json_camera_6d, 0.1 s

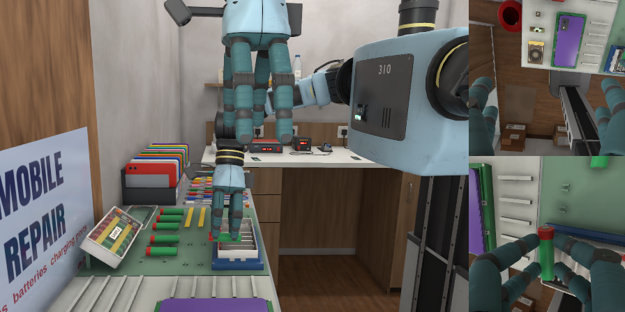R -20 152 671, -7 98 -18, -13 18 98, 11, tips 19 -14 130, 19 13 131, -19 14 131, -19 -13 131. L 20 -38 371, -1 98 20, -12 -20 97, 112, tips 19 66 131, 19 -66 131, -19 -66 131, -19 66 131. Base. Camera 351, 1 -98 -20
{"right": {"position": [-0.020, 0.152, 0.671], "rotation": [-0.990, -0.090, -0.111, -0.125, 0.175, 0.977], "gripper": 0.011, "thumb": [0.019, -0.014, 0.130], "index": [0.019, 0.013, 0.131], "middle": [-0.019, 0.014, 0.131], "ring": [-0.019, -0.013, 0.131]}, "left": {"position": [0.020, -0.038, 0.371], "rotation": [-0.993, 0.014, -0.120, -0.120, -0.201, 0.972], "gripper": 0.112, "thumb": [0.019, 0.066, 0.131], "index": [0.019, -0.066, 0.131], "middle": [-0.019, -0.066, 0.131], "ring": [-0.019, 0.066, 0.131]}, "base": [0.000, 0.000, 0.000]}

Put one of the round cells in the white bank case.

{"right": {"position": [0.006, 0.160, 0.677], "rotation": [-0.995, -0.091, -0.042, -0.064, 0.247, 0.967], "gripper": 0.000, "thumb": [0.019, -0.005, 0.127], "index": [0.019, -0.002, 0.124], "middle": [-0.019, 0.000, 0.124], "ring": [-0.019, 0.002, 0.124]}, "left": {"position": [0.020, -0.038, 0.371], "rotation": [-0.993, 0.012, -0.120, -0.120, -0.199, 0.973], "gripper": 0.112, "thumb": [0.019, 0.066, 0.131], "index": [0.019, -0.066, 0.131], "middle": [-0.019, -0.066, 0.131], "ring": [-0.019, 0.066, 0.131]}, "base": [0.000, 0.000, 0.000]}
